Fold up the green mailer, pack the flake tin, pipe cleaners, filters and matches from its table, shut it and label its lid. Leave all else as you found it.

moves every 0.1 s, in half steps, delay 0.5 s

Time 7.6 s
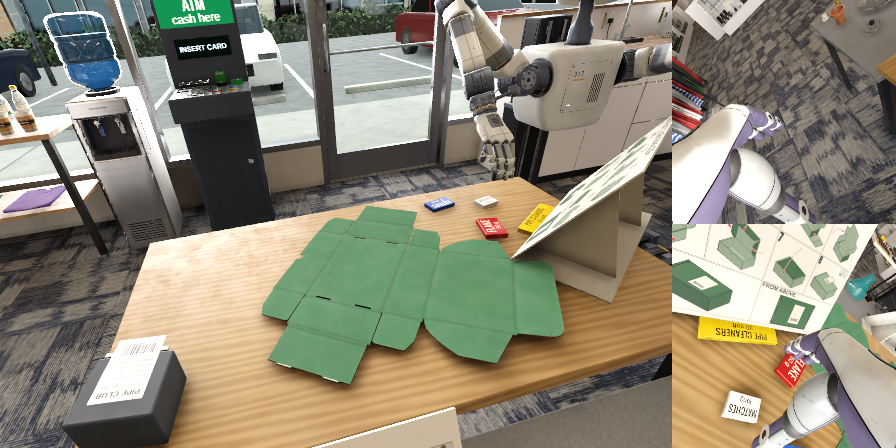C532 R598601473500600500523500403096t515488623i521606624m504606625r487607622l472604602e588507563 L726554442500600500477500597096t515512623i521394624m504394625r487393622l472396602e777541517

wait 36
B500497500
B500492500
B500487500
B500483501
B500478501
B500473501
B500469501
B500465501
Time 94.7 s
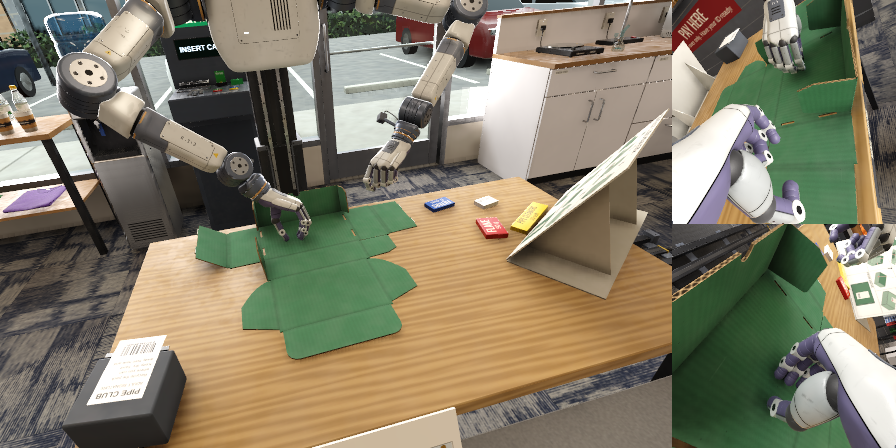C532 R461627444508597477596498527020t514529624i521564625m504564625r488565621l472567609e374526433 L521612471493600495575508566029t516483607i516422607m506456574r490460566l478461560e586512532

L526524493499528502500
L529528492499536504500
L532536491499536502500
Ri504526502 L532540491499532502500
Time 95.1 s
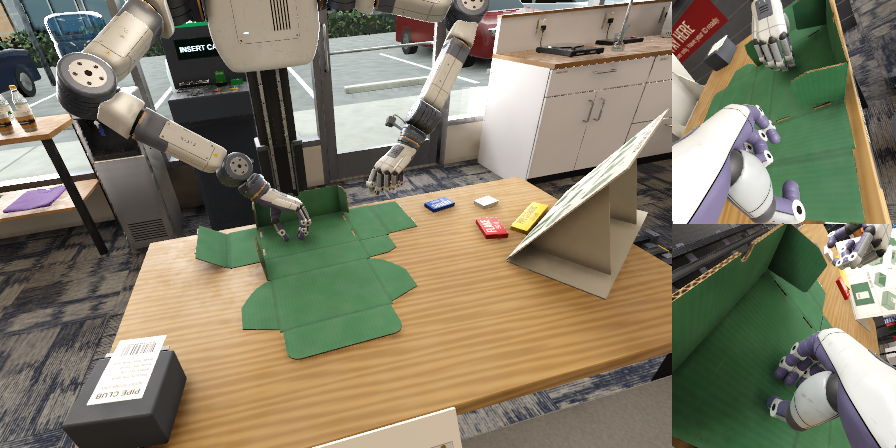C532 R461627444508597477596498527020t515529624i521564625m504564625r488565621l472567609e374526433 L525615470493600496582508557029t516483607i516422607m506456574r490460566l478461560e586511528

Ri504525502 L522548494499520502500
Ri504525503 L512552496
L505544498
Rt500502500i500509502 L501530496
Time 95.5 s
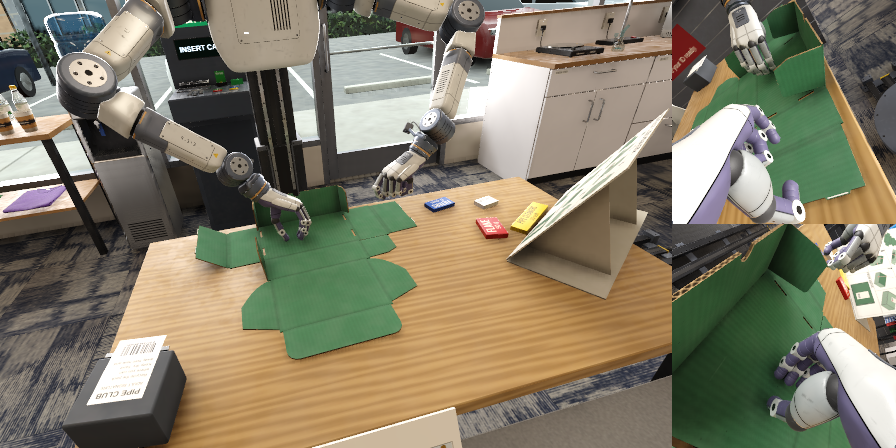C532 R461627444508597477596498527020t515529624i521564625m504564625r488565621l472567609e374526433 L530620469491600496592510538029t516483607i516422607m506456574r490460566l478461560e584518531

Rt500507499i500502501m500498500 L500516496
Rt501508498i499500500
hold
Rt502504499
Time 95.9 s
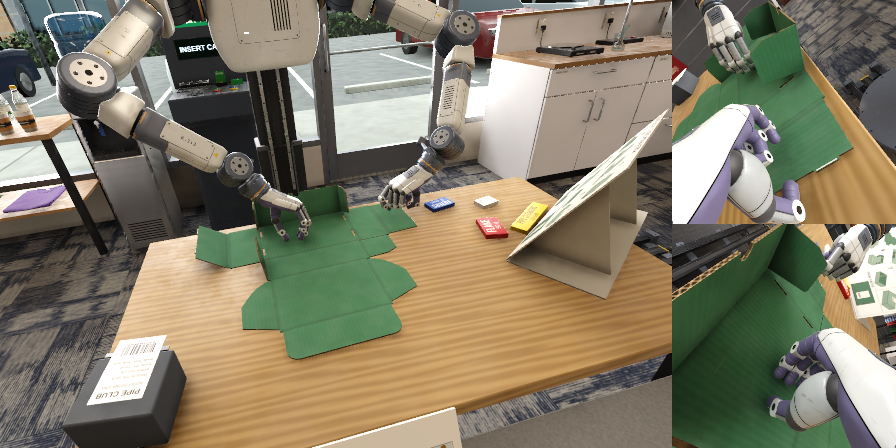C532 R461627443508597477596499527020t515529624i521564624m504564625r488565621l472567609e374526433 L534629469489599497596511526029t516483607i516422607m506456574r490460566l478461560e581526527

Rt502501500i501503502m500501500 Lt500501500
Rt502500501i501504502 L497504497
Rt502499501 L491504494t499501500
Ri501505502m500501500 L487504495e498498488
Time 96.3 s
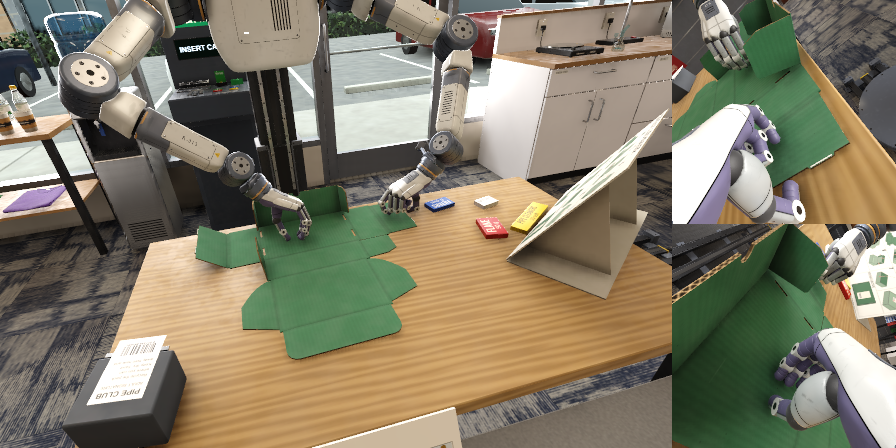C532 R461627444508597477596499527016t513531624i520562624m504563625r488565621l472567609e374526432 L533632469490599497596511526029t516483607i516422607m506456574r490460566l478461560e579528526

Rt502498500 L487504495e498498488
L490504494e499502493
L491504496
Rt501500501 L491498496
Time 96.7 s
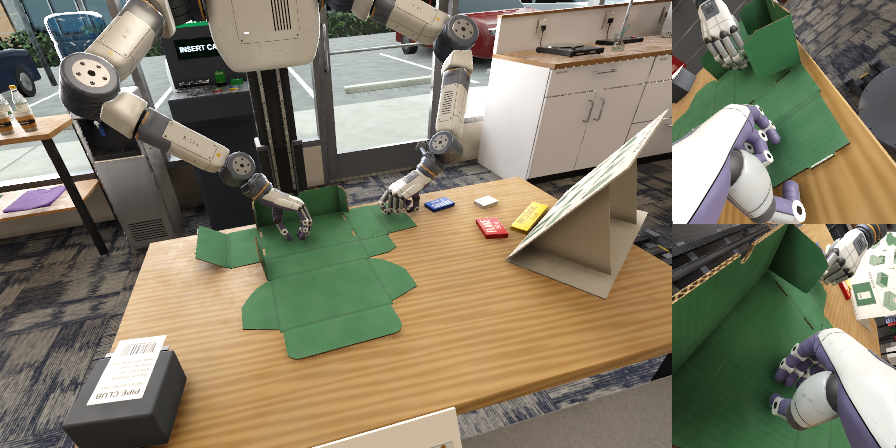C532 R461627444507597477596499527014t514533623i520561623m504563625r488565621l472567609e375527432 L533632469490599497596510527030t516484607i516422607m506456574r490460566l478461560e579528526

Rt502503500i501503502m500499500 L491492496
Rt502505499 L493484495
Rt502504499 L491478496t500498499
Rt502502500i501504502 L487470495t500497499
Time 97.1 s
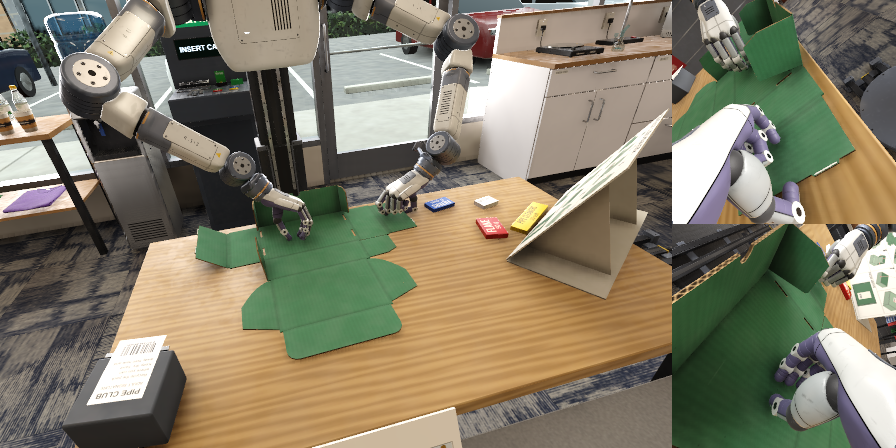C532 R462627444507597477596499527015t514532623i520560623m504564625r488565621l472567609e375527432 L531632468490599497596510527031t516485607i516422607m506456574r490460566l478461560e579528525

Rt501499501m500501500 L483464493
Rt501498501i501506502 L477462493t500496498
Rt501497501 L471462491t500497499
Rt501496501 L466462489t500494499i500504499m500500499r500500499l501500499
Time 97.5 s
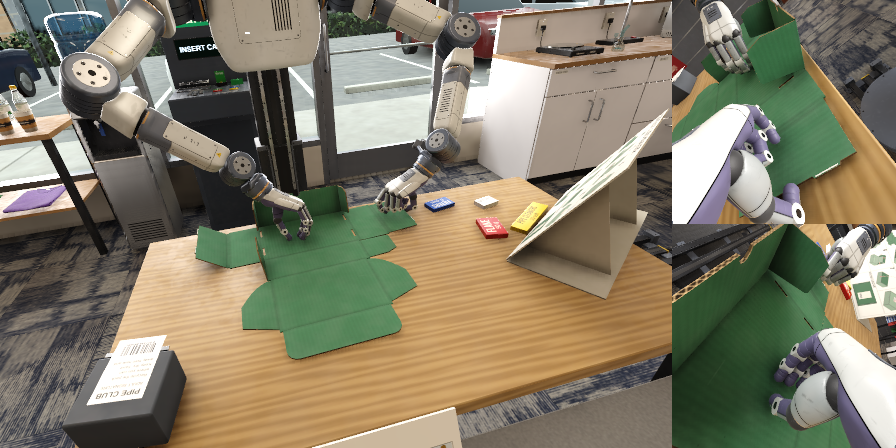C532 R462627444507597477596499527013t514533623i520560623m504563625r488565621l472567609e375527432 L531629468490599497596510527032t516486608i516422607m506456574r490460566l478461560e580527525

Ri501506502 L460464488t500489498i501509497m500500497r500500497l501500497
L454470486t501483497i502514496
Rt501495501 L450478484t501484497m500500497r500500497e500490474
Rt501496501 L450488484t501485497i501507498m500500497r500500497l501500498
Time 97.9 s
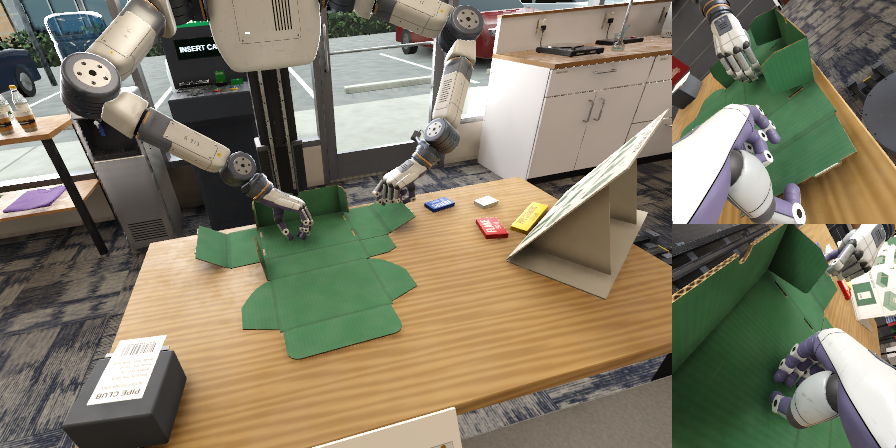C532 R462627444507597477596499527012t514535623i520559623m504564625r488565621l472567609e375527432 L529622467490599497596510527032t516486608i516422607m506456574r490460566l478461560e582523526

L456500487t500495500i499499501m500500497r500500497l501499498
Rt501498501 L471506491t501494498i500504500m500500497r500500497l500500498
Rt501499501i500505502 L487508495t501496499i500504501m500500497r500500497l500500498
Rm500499500 L501512498t501492497i501507499m500500497l500500498
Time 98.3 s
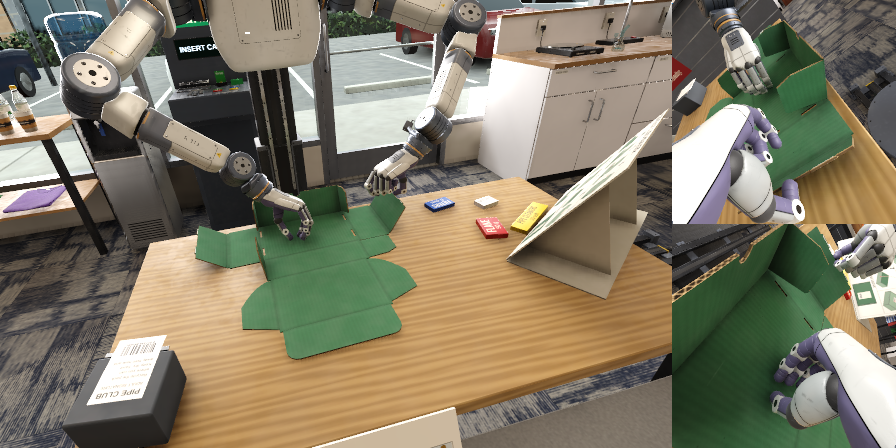C532 R462627444507597477596499527012t514535623i520560623m504564625r488565621l472567609e375527432 L522615465490599497596510527020t516480606i518433604m506456572r490460563l479461557e583519525

L506512500t501496499i500503500m500500497r500499498l500499498
Rt501498501 L509512499t501495498i501504499m500500497l500499498
Rt501497501 L511512500501500498500t501498500i500501500r499499498
Rt501496501i501505502m500501500 L509514499504500491500t501496498i501503498m500499498r499499498l500499499
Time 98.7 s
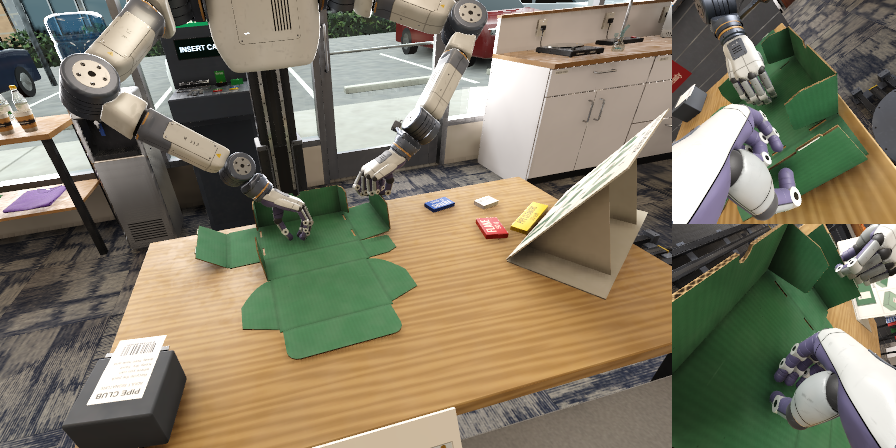C532 R462627444508597477596499527012t515535623i520560623m504564625r488565621l472567609e375527432 L515614463490599497596511526008t517470605i518437604m506456568r491460560l479460555e582519520

L509516499506500481500i500502499l500499499
Rt501495501 L508516497507500477500t502488496i502511497r500498499
L508516497506500479500
Rt501497501 L506512496503500486500t501490497i501508499m500500501
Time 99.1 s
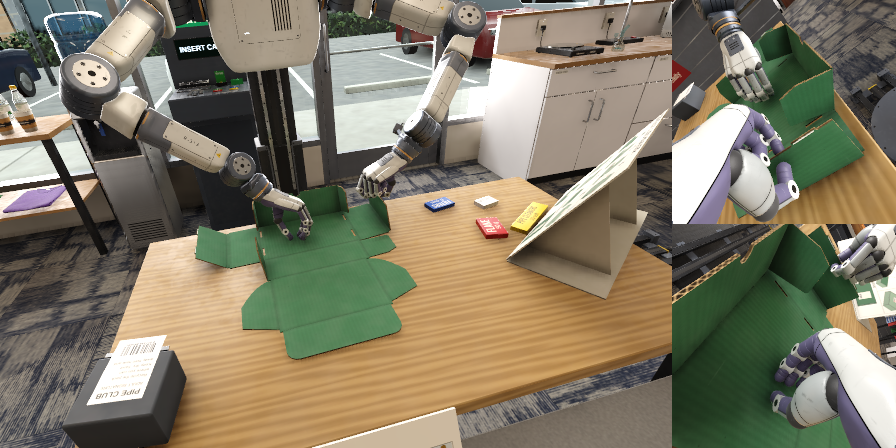C532 R462627444507597477596499527011t514536623i520560623m504563625r488565621l472567609e375527432 L516616464490599497596511526000t518464603i519442604m506456564r491459558l479459552e582521520

Rt501498501i501504502m500499500 Lt500488495i499509496
Rt501499501 Lt501486494i499510496
hold
Li500510495
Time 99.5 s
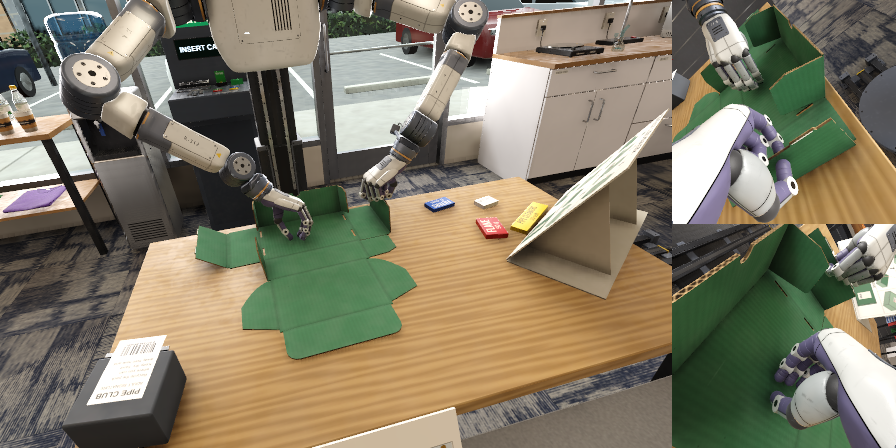C532 R462627444507597477596499527012t514535623i520560623m504564625r488565621l472567609e375527432 L519619465502600501596498527000t519462602i521446603m506455562r490458556l478458551e582519516

Rt501498501
Rt501496501i501505502m500501500
hold
Rt501495501
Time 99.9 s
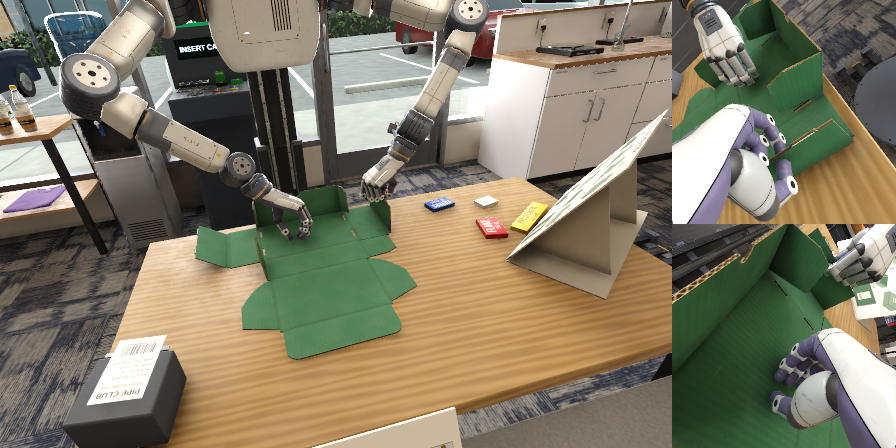C532 R462627444508597477596499527011t514535623i520560623m504563625r488565621l472567609e375527432 L519619465506600501596494527000t518462603i520446604m506455563r490457556l478458551e581517514

L503512497i501511494
Rt501496501 L501506496501500498500
Rt501498501i501504502m500499500 L500496496501500496500
Rt501499501 L495484491502500494500e500484485
L488472491502500494500t502486492i503513491e500478483
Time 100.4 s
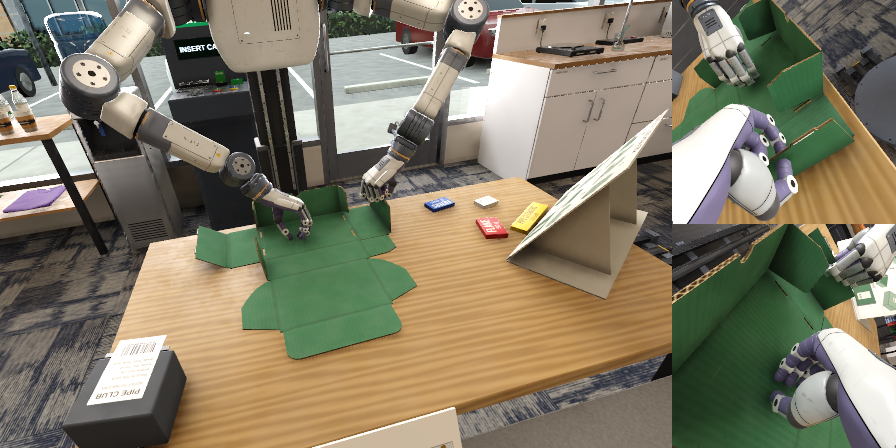C532 R462627444508597477596499527012t514535623i520560623m504564625r488565621l472567609e375527432 L519619465506600501596494527000t519461603i521446605m506455563r490457556l478458551e581517514

L483464489502500494500e502474484
Rt501498501 L479462487502500494500e500478483
Rt501497501i501505502m500501500 L473462487503500493500e497484480
Rt501496501 L465462484501500492500
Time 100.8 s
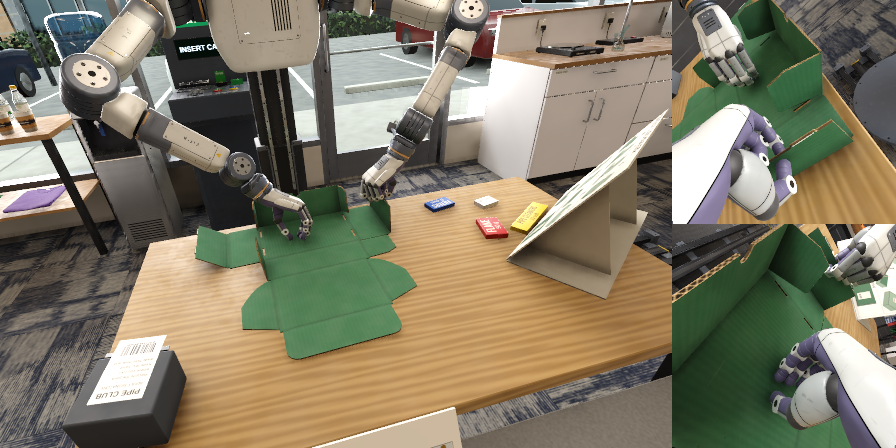C532 R462627444508597477596499527012t514535623i520560623m504564625r488565621l472567609e375527432 L519618465508600502596492527000t518461604i519446606m506455563r490457556l478458551e582516513

L459464484501500492500
Rt501495501 L455468482503500493500t502486492i503514490
Rt501496501 L454474481503500493500
Rt501497501 L450478480503500493500
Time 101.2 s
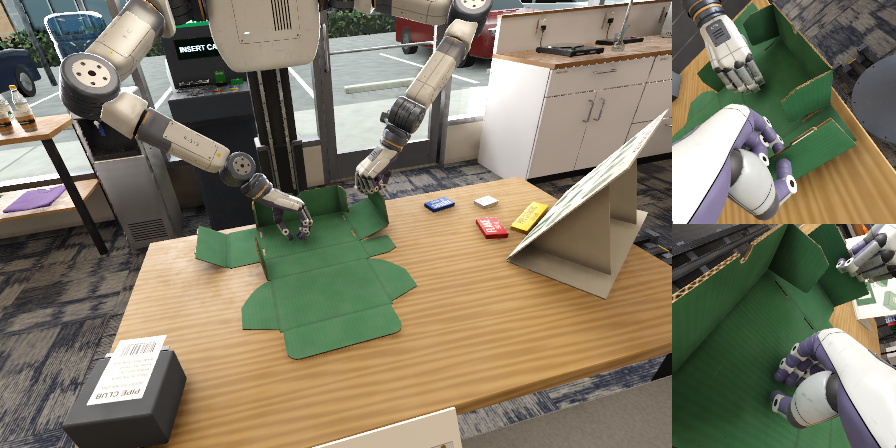C532 R462627444507597477596499527011t514536623i520560623m504563625r488565621l472567609e375527432 L515611464512599503596488527000t518461604i519446606m506455563r490457556l478458551e582512510

Rt501499501i501504502m500499500 L452484481502500494500
L454490481502500494500
L459496484501500496500
L465500484501500496500
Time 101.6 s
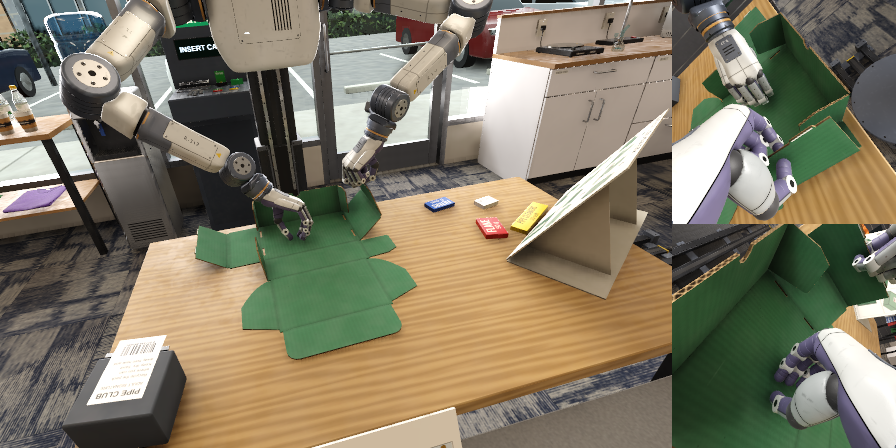C532 R462627444507597477596499527012t514535623i520560623m504564625r488565621l472567609e375527432 L507604462518598505595482526000t518461604i519446607m506455563r490457556l478458551e580510504

Rt501497501 L483500489500500500500
Ri500505502m500501500 L506498496498500506500
Rt501496501 L529498503498500510500t500493497i501508495e524486531
Rt501495501 L547500506497500514500t499500500i500501500e533480548
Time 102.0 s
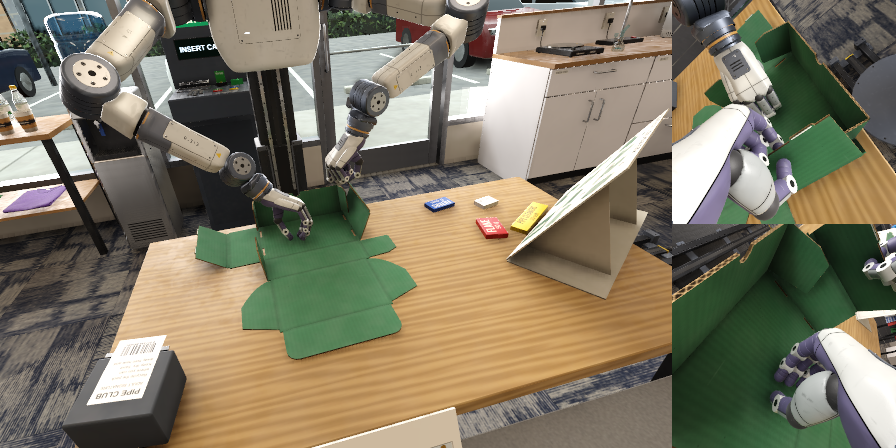C532 R462627444507597477596499527011t514535623i520560623m504563625r488565621l472567609e375527432 L498600459523597506594477526000t518461604i519446607m506455563r490457556l478458551e575512496

L551502507497500514500t500502500i500498500
Rt501496501 L547498506497500514500t500504500i500495500
Rt501498501i501504502m500499500 L538488507497502512500t500501500i500498500
Rt501500501 L528472505498502510500t500503500i500497500
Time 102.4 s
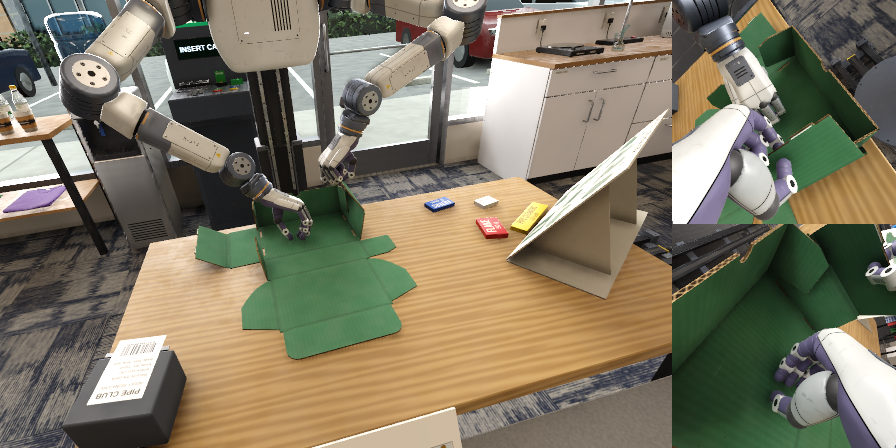C532 R462627444508597477596499527011t514536623i520560623m504564625r488565621l472567609e375527432 L496600458522597505594478527000t518461604i519446607m506455563r490457556l478458551e573512493

L529468492498500510500t499511501i498489501m500501504r500502502l500501501
L538476470497500512500t497518503i497480500m500502507r500502506l501502505
Rt501498501 L545492442499500513500t497515502m500502508r500500505l500501504
Rt501497501i501504502m500501500 L549506416500500511500t498509502m500500506r500501503l500501503
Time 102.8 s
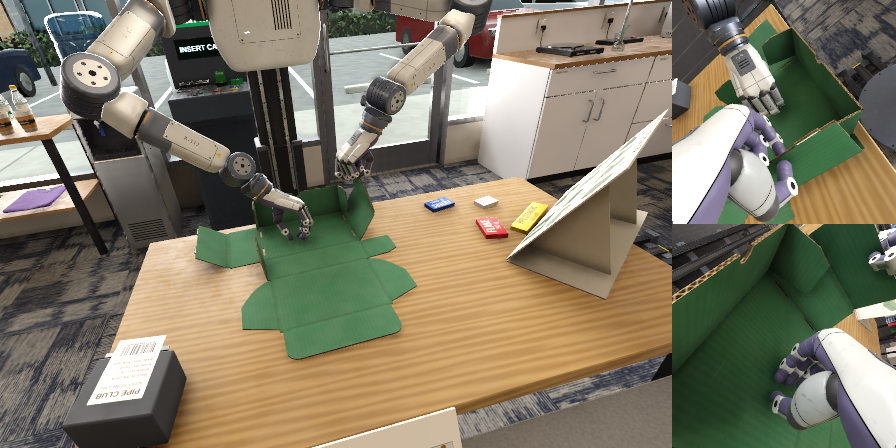C532 R462627444507597477596499527012t514535622i520560623m504564625r488565621l472567609e375527433 L505599461512599503595487527000t518464605i519443607m506455563r490457556l478458551e580509503

Rt501496501i501505502 L543522403499500508500t499505500m500499505r500500502l500500502
Rt501495501 L535540402r500500502e471534448
L524564423499500504500r500500502e466544450
L511588455497500507500t501501499r500500502l500500502
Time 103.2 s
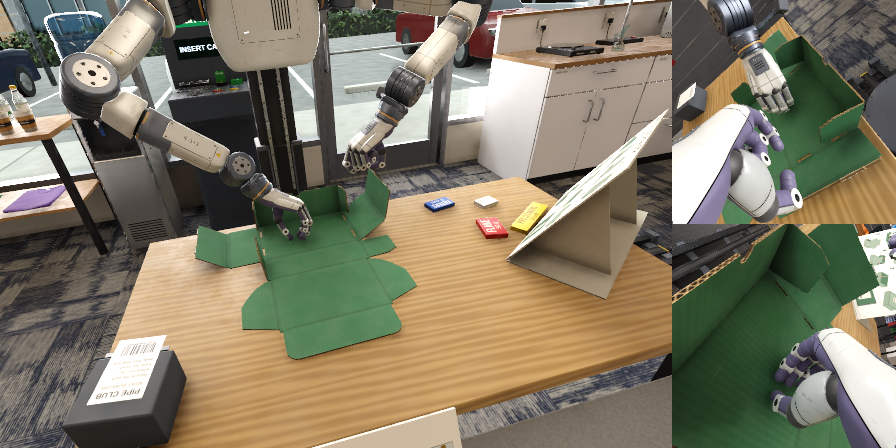C532 R461627444507597477596499527011t514536623i520560623m504563625r488565621l472567609e375527433 L512593458505600500596496527019t517476607i517429608m506457568r490459560l479460554e584505511

Rt501497501 L503608482496500511500r500500502
Rt501498501i501504502m500499500 L500614496495500513500t501500500r500500502
L500602500496500509500r500500502l501500501
L500582500e465552495
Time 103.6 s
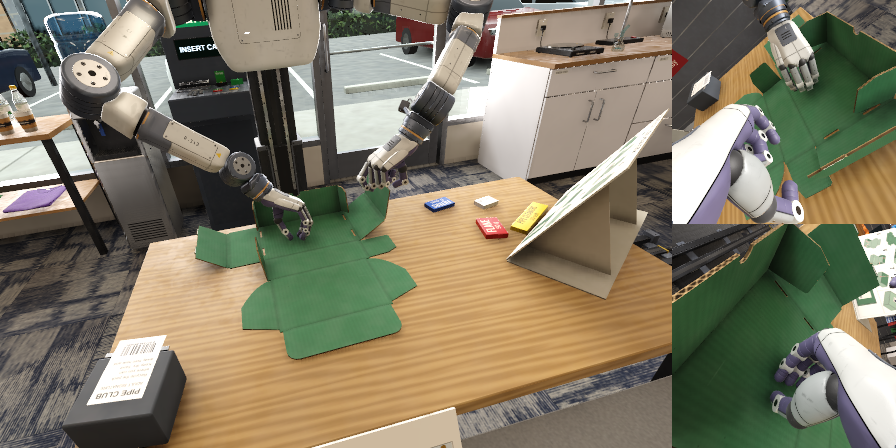C532 R462627444507597477596499527012t514535623i520560623m504564625r488565621l472567609e375527433 L520599439499600500596501527029t515483607i516423607m506456574r490459563l478460556e580511505

L499556497e476530490
L497536497l500501501
Rt501497501i501505502m500501500 L499524497
Rt501496501
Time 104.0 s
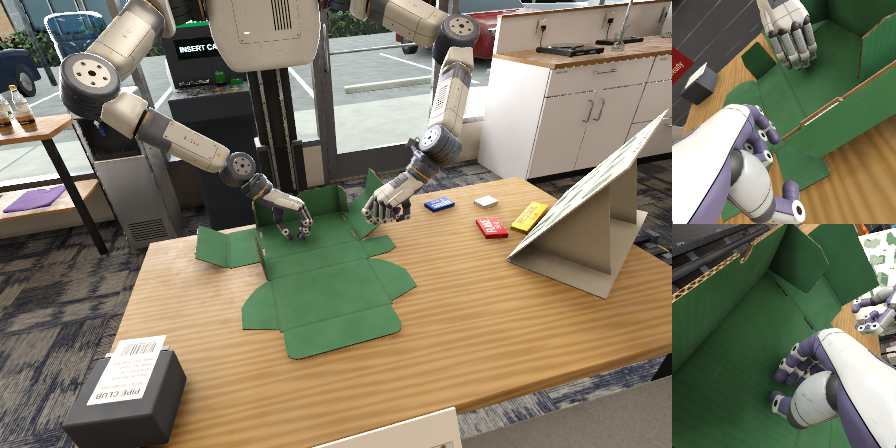C532 R462627444507597477596499527012t514535623i520560623m504564625r488565621l472567609e375527433 L521621435491600498596510526029t516484607i516423607m506456574r490459565l478460558e572526501

hold
L499504497
Rt501498501 Lt499501500
Ri500504502m500499500 L495504496
